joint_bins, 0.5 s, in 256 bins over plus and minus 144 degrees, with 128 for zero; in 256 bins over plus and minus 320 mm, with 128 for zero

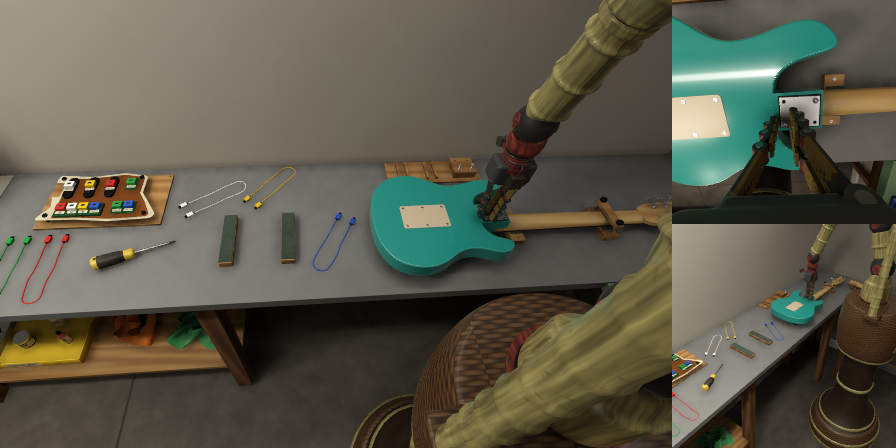R joints 12 20 43 95 1 22 168, 511 -100 102, 0 1 -100, -1 -100 -1, 17. Torso joints 392. Base. Camera -89 362 832, 62 -7 -78, -7 -100 3

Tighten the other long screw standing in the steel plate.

128 127 128 129 128 128 100 34 128 128 128 128
